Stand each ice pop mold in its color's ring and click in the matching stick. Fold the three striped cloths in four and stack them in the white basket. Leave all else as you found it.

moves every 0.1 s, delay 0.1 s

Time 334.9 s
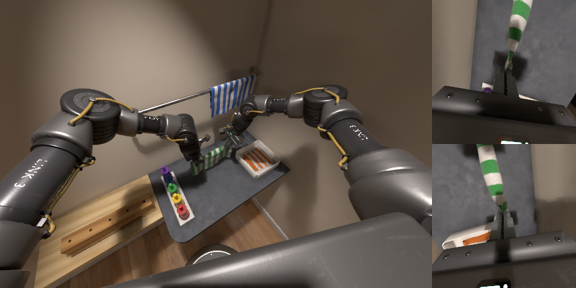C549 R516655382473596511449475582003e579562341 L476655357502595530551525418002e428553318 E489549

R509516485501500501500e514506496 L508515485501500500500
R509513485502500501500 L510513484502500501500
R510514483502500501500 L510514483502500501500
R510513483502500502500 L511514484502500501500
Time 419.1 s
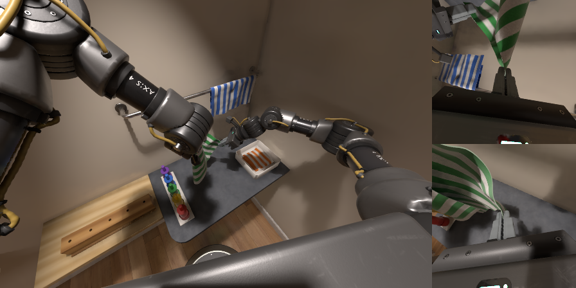C549 R505641374437575520529499596002e602583328 L477599356496558582400500495002e445509307 E489549

R510490505499488491500 L497507497499501500500
R511489506499488491500 L498507497499501500500
R511488506499488491500 L498507498
R511489506499488491500 L498507498499502500500
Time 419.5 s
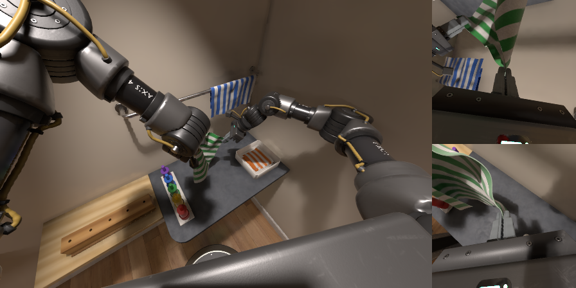C549 R510637376444582509513498599002e598574333 L476602355498559581400500497002e444511308 E489549

R511489506499488491500 L498507497
R511489506499488491500 L498507497
R511488505499488491500 L498507497499501500500
R510487504500488491500 L499507497499502500500
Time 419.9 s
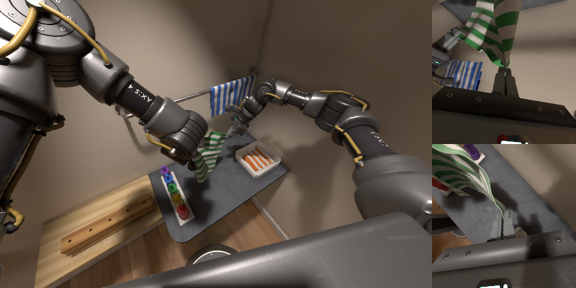C549 R514633378453589499496499600002e592565337 L475605354499559580400500499002e443513309 E489549

R509485504502488491500e483472506 L499507498
R507483503505488492500e489470505 L499507498
R506481502507488493500e494473502 L498507497499501500500
R506480501507488494500e496473501 L499507497e492509504
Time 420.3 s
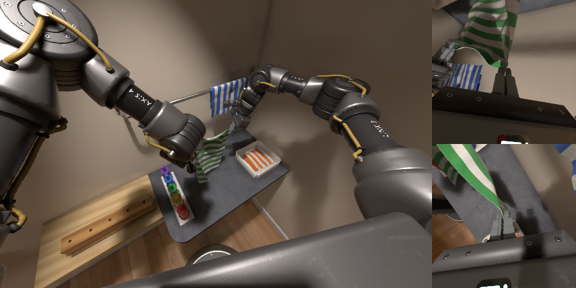C549 R518627380464593496479496598002e586555340 L475608354500560580400500500002e442515310 E489549

R506480501507488494500e496471500 L499506497499502500500e491512504
R505480501506488494500e496473499 L499507498e491512505
R504480501507488494500e495477499 L498507498e494510504
R504480502507488494500e495477498 L499507497500501500500e496509504
